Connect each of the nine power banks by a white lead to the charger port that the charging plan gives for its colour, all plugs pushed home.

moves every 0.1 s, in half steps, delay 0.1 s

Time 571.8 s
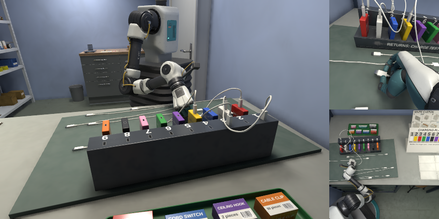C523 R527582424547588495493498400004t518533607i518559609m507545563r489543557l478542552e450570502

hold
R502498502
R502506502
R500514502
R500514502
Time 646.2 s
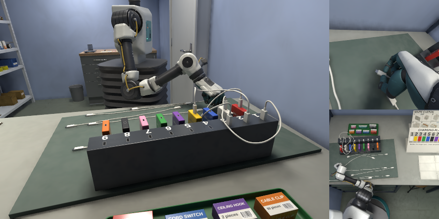C523 R553580448512598512573500431002t518534606i518557608m506545562r490543556l478542551e463569485

R594504485503540505500
R600504486501536504500
R605498495499532504500
R603492505497528504500
R593490515495524505500
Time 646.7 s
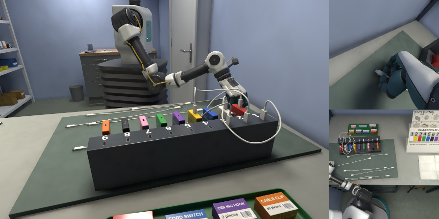C523 R578581445511599511549504413001t518534606i518557608m506545562r490543556l478542551e492560495

R576494518493520505500
R556500517491514504500
R536506513491510504500
R523506508493508505500
R515504507493506503500
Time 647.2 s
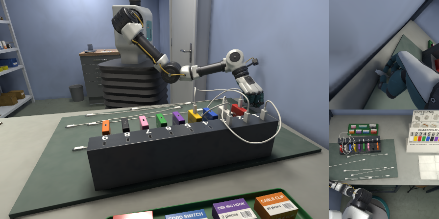C523 R591582448507600504538501407001t518534606i518557608m506545562r490543556l478542551e506550500

R507500503
hold
hold
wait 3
R496496501
hold
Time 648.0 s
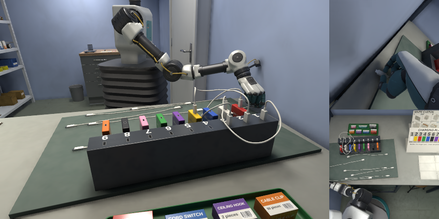C523 R593582448507600502537499407001t518534606i518557608m506545562r490543556l478542551e507550500

hold
hold
R502502502
R502508502500502500500
R502510502
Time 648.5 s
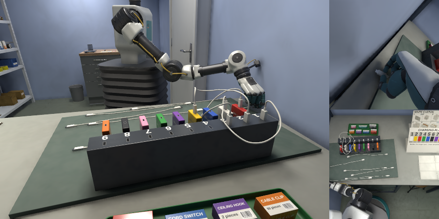C523 R593583448507600502536499407001t518534606i518557608m506545562r490543556l478542551e507549500

R500508502500500502500
R500504502497500504500
R500502502497500506500
hold
hold
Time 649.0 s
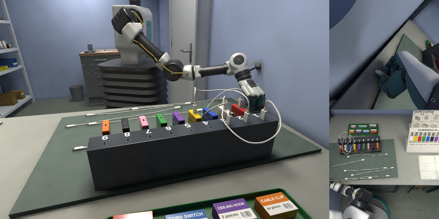C523 R593585448504600501536499407002t518534606i518557608m506545562r490543556l478542551e508548500

hold
hold
Rt500504499i501496498
Rt499500500i500499500
Rt500498500i500502500
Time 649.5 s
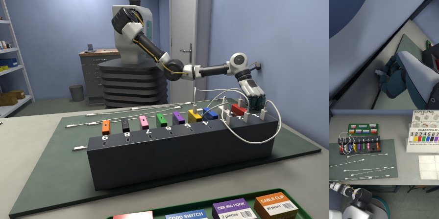C523 R593585448504600501536499407002t518534606i518557608m506545562r490543556l478542551e508548500

Rt500495500i499505500
R498498502
Rt500497500i499505500m500499502r500499501l500499501
Rt499500500m500499506r500499502l500500503
Rt500501500m500499509r500498506l500499504
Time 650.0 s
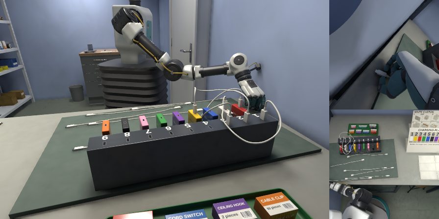C523 R593585448504600501536499407009t518530606i518563608m506544565r490542557l478541552e507549500

Rm500499507r500499504l501497504
Rm500500506r500498507l501498505
Rm500500502r500499505l500500503
Rm500500502l500500503
Rr500500502
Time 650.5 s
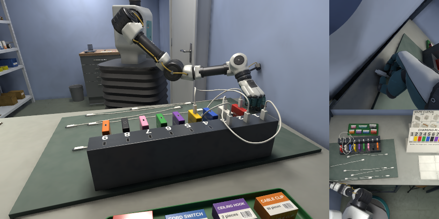C523 R593585448504600501536499407008t518530606i518564608m506543573r490540565l478540558e507549500

R499496504500500498500m500500502
R497496504503500494500l501500501
R498496502504500489500
R498496500508500481500
R498496502511498476500
R496498501511498474500
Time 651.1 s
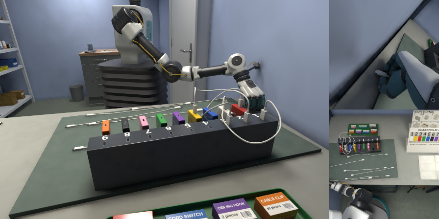C523 R593585448513599505536500407008t518530606i518564608m506543574r490540566l479539560e503552500

R497500504511498476500
R497502504507500483500
R500502502
R500502502
R500502502
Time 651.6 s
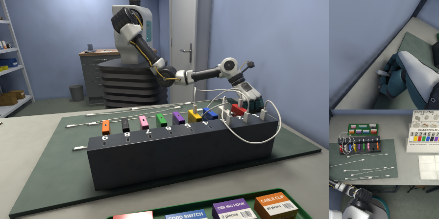C523 R593586449527596511537500407008t518530606i518564608m506543574r490540566l479539560e499556499

hold
hold
R500496502504508503500
R500494502509514504500t499500500
hold
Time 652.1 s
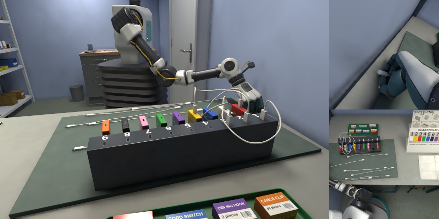C523 R593586449527596512534502406008t518530606i518564608m506543574r490540566l479539560e500555499

R497498504504504501500
R497500504500502500500
hold
R500498502
hold
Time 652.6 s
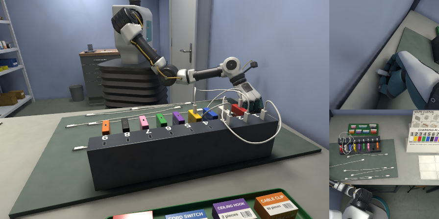C523 R593587449526596514530505405008t517530606i518564608m506543574r490540566l479539560e500555499

hold
hold
hold
hold
hold
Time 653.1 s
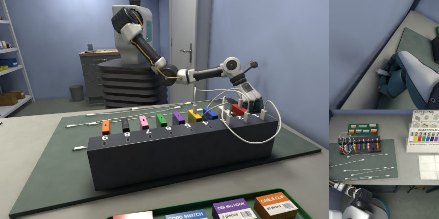C523 R593587449526596514530505405008t517530606i518564608m506543574r490540566l479539560e501555499

hold
hold
hold
hold
hold
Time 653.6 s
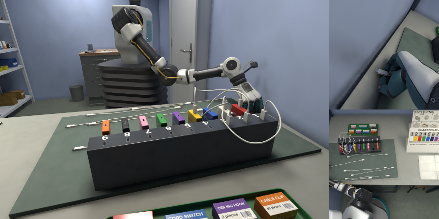C523 R593587449526596513530505405008t517530606i518564608m506543574r490540566l479539560e501555499

hold
Rt501505500i501495500
hold
Ri501494500
Rt500502500i501494500
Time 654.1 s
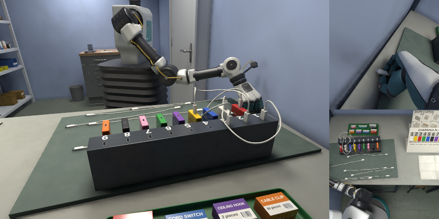C523 R593587449526596513530505405002t518534606i518560608m506543574r490540566l479539560e501555499

Rt500497500i500499499
Rt500501498i501496497m500500499r500500499l500500499
Rt500506497i501493496m500500497r500500497l500500497
Rt500508496i501492496
Rt501507497m500500497r500500497
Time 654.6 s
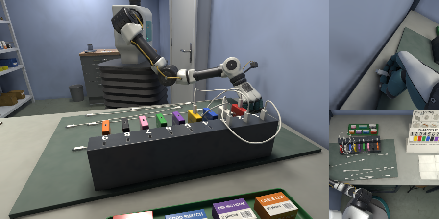C523 R593587449526596513530505405001t518534606i519557607m506543573r490540564l479539558e501555499

Rt501507497i501493497m500500497r500500497l501501498
Rm500500497l501501498
Rm500500497r500500497l501501498
Rm500500497r500500497l500500498
hold
